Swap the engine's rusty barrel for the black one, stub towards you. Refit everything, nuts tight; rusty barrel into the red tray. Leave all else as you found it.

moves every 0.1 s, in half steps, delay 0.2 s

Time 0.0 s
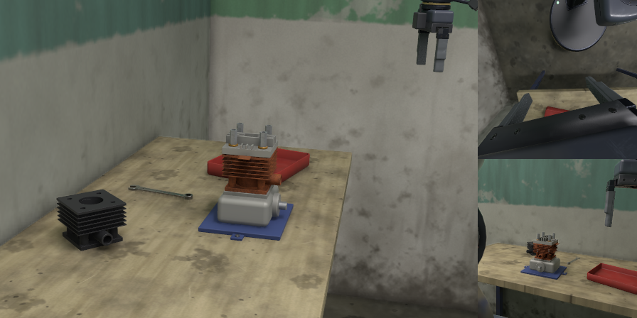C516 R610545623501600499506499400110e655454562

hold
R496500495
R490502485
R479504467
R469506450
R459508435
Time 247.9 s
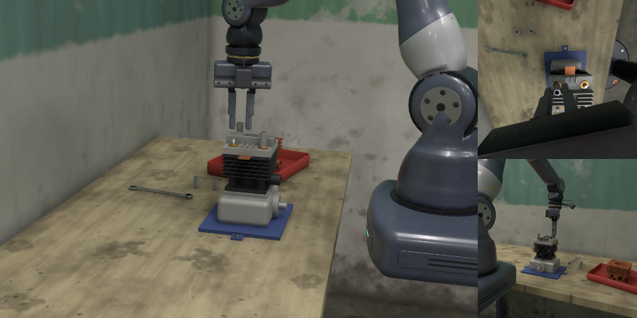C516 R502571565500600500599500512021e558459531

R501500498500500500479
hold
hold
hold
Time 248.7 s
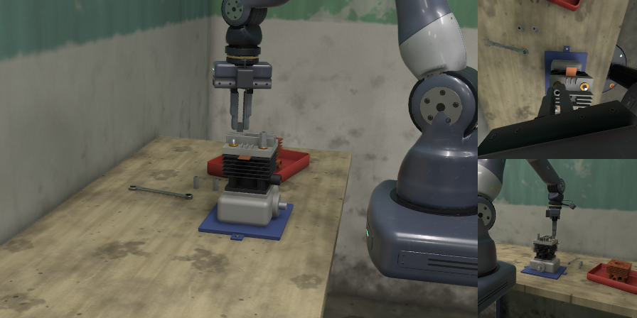C516 R502571565500600500600500510011e558459531

R502500501500604500500
R502500501500606500500
R502498501499606502500
R502498501499604502500
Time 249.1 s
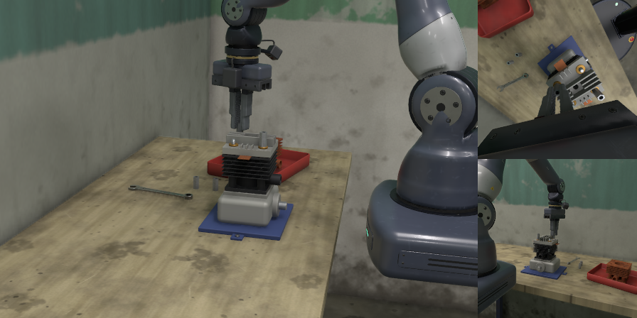C516 R502571565500600500579500438011e558459531

R502498501499604502500
R502500501499606502500
R503500499499606502500
R503500499499606502500
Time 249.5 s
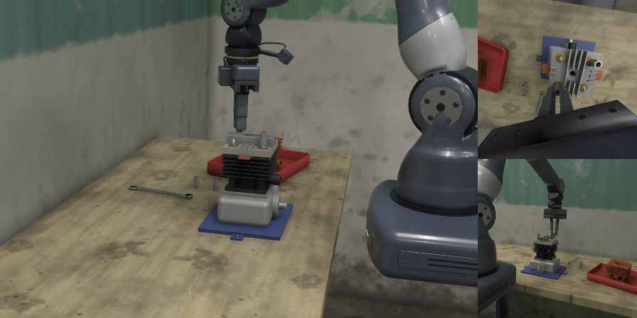C516 R502571565500600500512500401011e558459531

R503500499499606502500
R503500499499604502500
R503498499499606502500
R503498499499606502500
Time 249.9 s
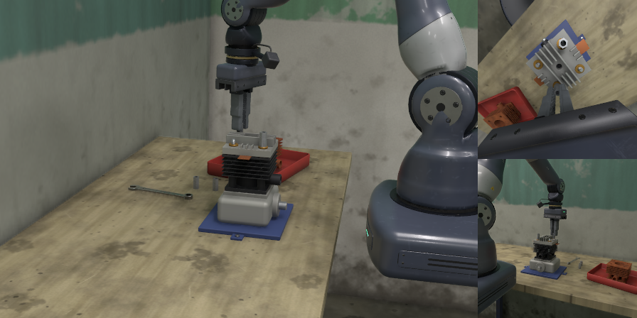C516 R502571565500600500437500423011e558459531

R503500499499604502500
R503500499499604502500
R503500499499606502500
R503500499499606502500
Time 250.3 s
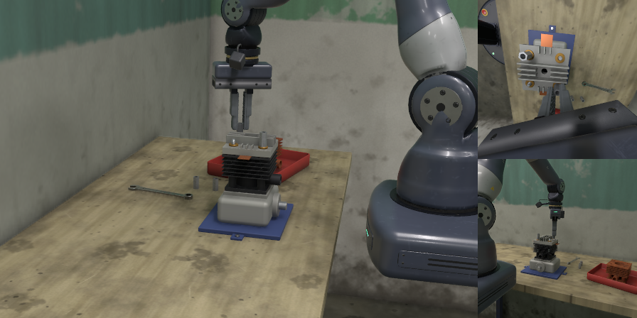C516 R502571565500600500400501491011e558459531

R503500499499606502500
R502500501499604502500
R502498501499604502500
R502498501499606502500
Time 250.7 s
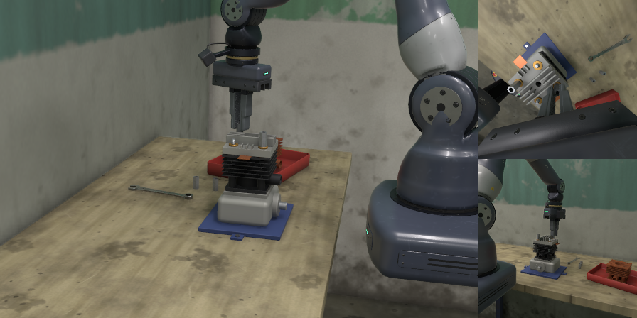C516 R502571565501600500424500565011e558459531

R502498501499606502500
R502500501501606503500
R502500501501600503500
R502498501499568502500
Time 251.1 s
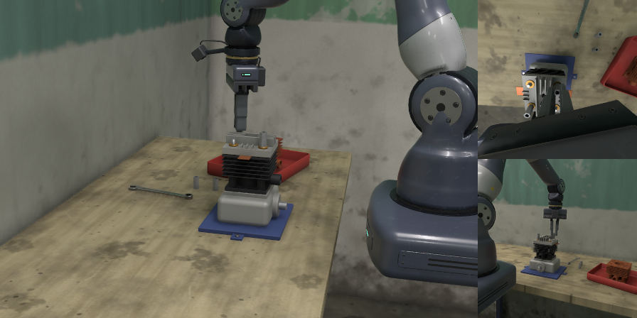C516 R502571565501600500494500600011e558460531

R502498501499532502510
hold
hold
R501500498500500500500
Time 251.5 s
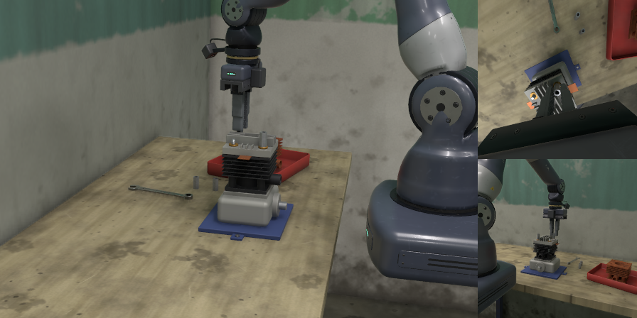C516 R502571565500600500535500594021e558459531

hold
hold
hold
R500500500502458501500
R500500500502416501500
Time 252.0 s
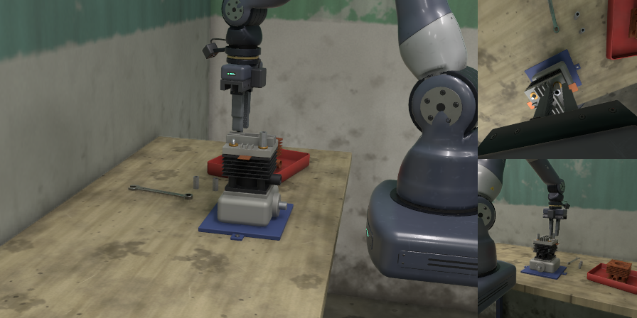C516 R502571565500600500536500593021e558459531

R502498501500400500500
R502498501501400498500
R502500501501398498500
R500500500500398500500
